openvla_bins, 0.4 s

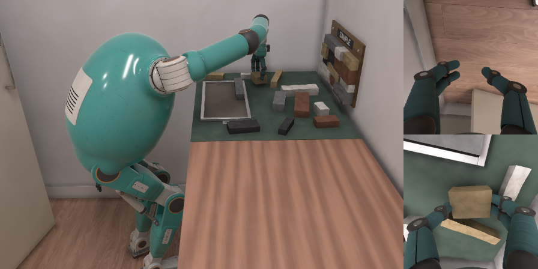R 267 -284 1798, 4 87 49, -21 -47 86, 66, tips 0 -42 145, 12 41 147, -12 41 146. L -543 277 2086, -2 85 53, -2 53 -85, 40, tips 0 29 146, 12 -28 147, -12 -28 147. Base. Camera 1484, -3 -87 -49

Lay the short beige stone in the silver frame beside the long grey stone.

94 107 107 128 140 135 104 128 128 128 128 128 128 128 128 128 128 128 128 128 128 128 81 128 128 128 128 128 128 128 128 128 128 128 128
